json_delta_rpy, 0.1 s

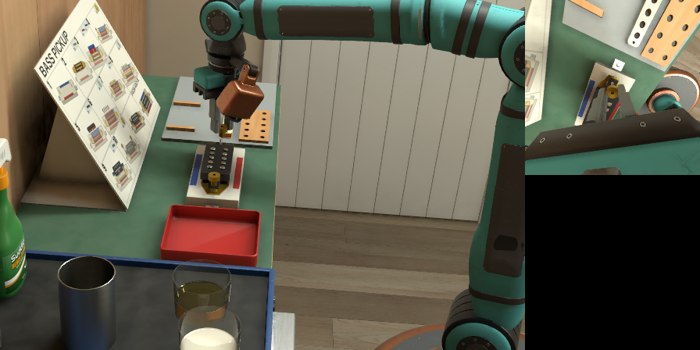R 610 -150 81, 0 0 -100, -77 -63 0, 21. Camera 448 1371 858, 4 -86 -50, -99 -9 7

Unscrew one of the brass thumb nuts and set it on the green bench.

{"arm": {"position": {"x": -4.8, "y": 0.6, "z": -0.2}, "rotation": {"roll": 0.0, "pitch": 0.0, "yaw": -5.7}, "grip": 0.10}}
